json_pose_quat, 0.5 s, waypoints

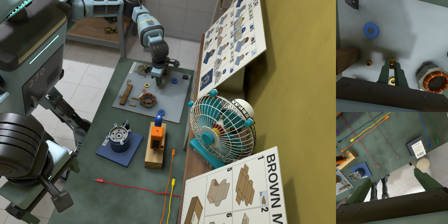R 498 -439 424, 0 0 -100, -16 -99 0, 110. L 505 288 43, 6 0 -100, 3 -100 0, 14. Base. Camera 728 -528 943, -11 58 -81, 95 30 9
{"right": {"position": [0.498, -0.439, 0.424], "rotation": [0.002, 0.997, -0.081, 0.001], "gripper": 0.110}, "left": {"position": [0.505, 0.288, 0.043], "rotation": [0.000, -0.999, -0.016, -0.032], "gripper": 0.014}, "base": [0.000, 0.000, 0.000]}

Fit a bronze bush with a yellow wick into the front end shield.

{"right": {"position": [0.499, -0.440, 0.424]}, "left": {"position": [0.485, 0.102, 0.113], "rotation": [-0.002, -0.999, -0.051, -0.002], "gripper": 0.012}}
